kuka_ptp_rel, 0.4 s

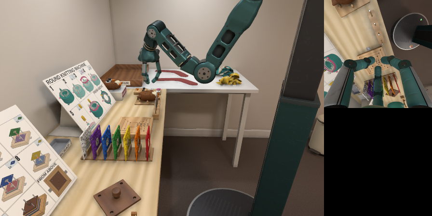R joints -14 20 115 -24 -100 -153, 493 60 217, 0 0 -100, -91 41 0, 18, tips 0 -17 152, 15 9 152, -15 9 152. Torso joints 764. Base. Camera -50 853 503, 47 -78 -41, -86 -51 -1

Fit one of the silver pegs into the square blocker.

PTP_REL {A1 -0.15, A2 -0.09, A3 0.02, A4 -0.08, A5 0.03, A6 0.13}
GRIP(18.1)
SET_torso({t1 -35.8})
